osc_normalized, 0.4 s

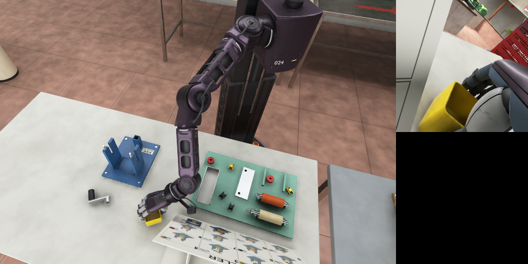R 471 -596 35, 2 -27 -96, 9 -96 28, 54, tips 13 6 105, 18 73 106, 3 73 105, -11 73 102, -23 70 91. Base. Camera 753 -529 860, -58 17 -80, 25 97 3

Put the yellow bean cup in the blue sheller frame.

[0.001, -0.001, 0.020, 0.000, 0.000, 0.000, 0.05, 0.001, 0.007, -0.006, 0.000, -0.013, -0.007, 0.000, -0.012, -0.002, 0.000, 0.000, 0.000, -0.001, -0.010, 0.000, 0.000, 0.000, 0.000]
